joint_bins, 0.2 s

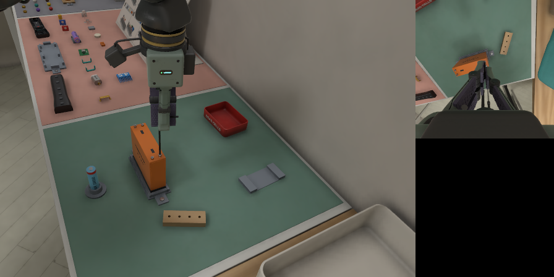R joints -51 106 74 108 69 100 136, 665 -47 192, -1 0 -100, -30 -95 1, 2. Torso joints 598. Base. Camera 499 -463 551, 40 63 -66, 88 -47 9

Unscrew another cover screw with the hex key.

128 129 128 128 128 127 123 0 128 128 128 128
